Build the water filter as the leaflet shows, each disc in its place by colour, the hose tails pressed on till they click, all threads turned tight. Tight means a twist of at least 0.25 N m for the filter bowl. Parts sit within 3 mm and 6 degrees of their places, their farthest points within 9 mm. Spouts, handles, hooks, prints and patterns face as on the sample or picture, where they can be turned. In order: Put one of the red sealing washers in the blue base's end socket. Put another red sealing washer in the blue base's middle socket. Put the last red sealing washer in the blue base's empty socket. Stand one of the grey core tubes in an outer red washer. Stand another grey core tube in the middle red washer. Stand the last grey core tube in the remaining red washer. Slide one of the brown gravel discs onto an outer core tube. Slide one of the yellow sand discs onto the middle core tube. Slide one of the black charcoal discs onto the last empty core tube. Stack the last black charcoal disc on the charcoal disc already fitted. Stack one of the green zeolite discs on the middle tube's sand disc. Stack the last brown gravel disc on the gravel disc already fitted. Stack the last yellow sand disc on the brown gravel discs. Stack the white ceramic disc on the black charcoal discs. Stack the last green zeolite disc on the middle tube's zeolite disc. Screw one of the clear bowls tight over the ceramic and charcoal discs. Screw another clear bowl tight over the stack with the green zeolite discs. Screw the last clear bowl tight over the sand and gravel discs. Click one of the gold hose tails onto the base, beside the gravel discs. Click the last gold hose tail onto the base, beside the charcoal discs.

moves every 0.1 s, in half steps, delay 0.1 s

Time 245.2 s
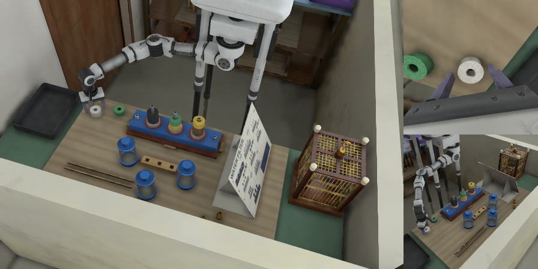C554 R389859539500600500409500460078e465789590

hold
hold
R500500500500500500473
hold
hold
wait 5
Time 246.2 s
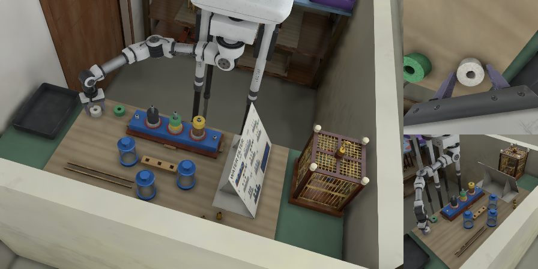C554 R389861539500600500409500460056e465789589

hold
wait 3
R504480499
R514458495500496500500
R538440488500492500500e511478536
R565434482499488498500
